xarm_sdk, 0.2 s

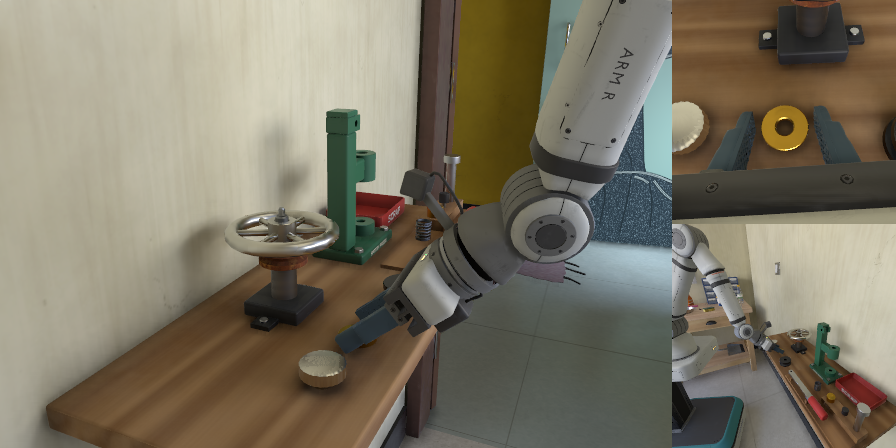R 590 -13 16, 69 31 -65, 41 -91 0, 51. Camera 214 382 314, 68 -66 -32, -69 -72 0
arm.set_servo_cartesian([589.8, -12.6, 15.6, 179.7, -49.5, 24.7])
arm.set_gripper_position(396)

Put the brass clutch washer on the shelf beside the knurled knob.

arm.set_servo_cartesian([589.8, -12.5, 15.8, 179.7, -49.4, 24.7])
arm.set_gripper_position(423)
